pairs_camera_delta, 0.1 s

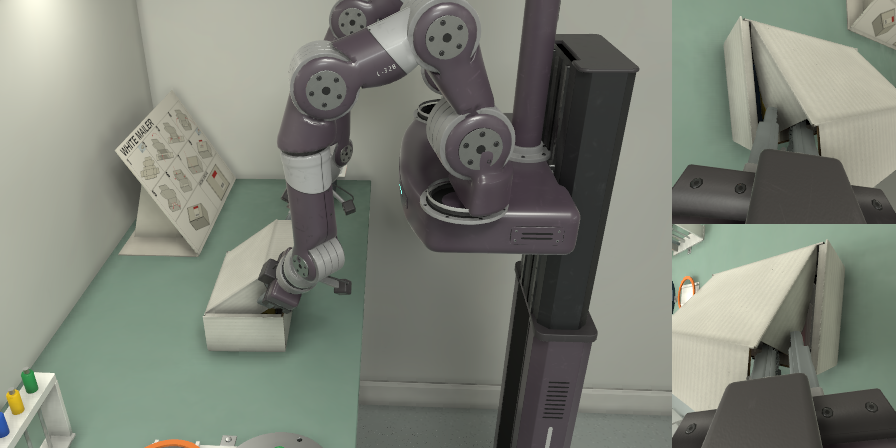R -112 38 1356, -48 87 -12, -19 3 98, 15. L -121 128 1192, -42 35 84, 27 -83 49, 16. Base. Camera 1650, -2 -88 -48

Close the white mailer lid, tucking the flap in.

R: position x=-7 y=-14 z=-5 rotation rx=+0.3 ry=-0.3 rz=-0.5 grip=-1 | L: position x=-7 y=-12 z=-8 rotation rx=-0.1 ry=+0.5 rz=-0.2 grip=-2 | base forward=+0 left=+0 turn_left=+0.0
